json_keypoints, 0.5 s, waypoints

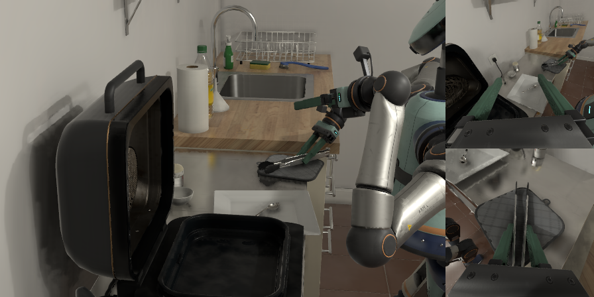R 360 -432 28, 60 46 -66, 61 -79 0, 28. L 333 159 378, 59 -72 -36, -79 -61 -8, 80. Camera 352 1507 760, 13 -93 -34, -99 -14 0
{"right": {"points": [288.3, -487.6, 106.8, 345.6, -413.6, 28.0, 374.7, -451.4, 28.1]}, "left": {"points": [262.1, 245.9, 420.4, 293.3, 128.7, 373.6, 372.5, 189.2, 381.7]}}

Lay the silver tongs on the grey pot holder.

{"right": {"points": [288.2, -487.6, 107.4, 336.9, -402.6, 28.4, 383.1, -462.5, 28.7]}}
